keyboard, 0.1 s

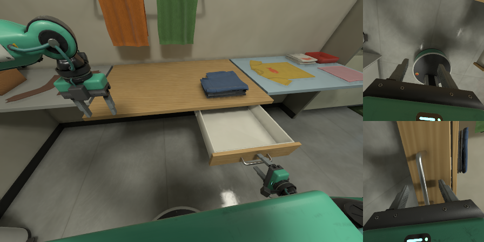R 370 558 261, -15 35 92, -6 -94 35, 70. L -270 271 305, 0 100 -1, 99 1 15, 70. Base. Head -9 46. Camera 1251, 0 72 70, 100 0 0

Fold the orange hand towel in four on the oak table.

R> s1
